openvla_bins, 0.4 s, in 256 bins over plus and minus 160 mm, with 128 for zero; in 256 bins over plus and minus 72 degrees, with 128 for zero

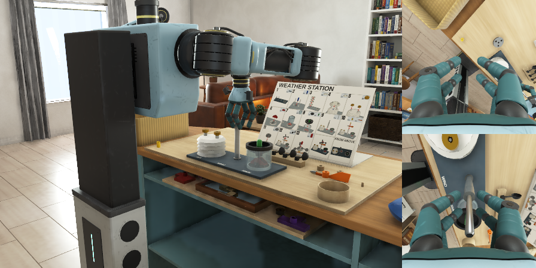R 143 -35 1296, 2 97 23, 80 -16 58, 26, tips 19 -21 131, 19 21 131, -19 21 131, -19 -21 131. L -152 -250 1484, 2 97 24, 100 -2 0, 27, tips 19 22 131, 19 -21 131, -19 -22 131, -19 22 131. Base. Camera 1292, -2 -97 -23

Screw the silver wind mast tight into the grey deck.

131 125 140 126 46 108 59 128 128 128 128 128 128 128 128 128 128 128 128 128 128 128 128 128 128 63 128 128 128 128 128 128 128 128 128 128 128 128 128 128 128
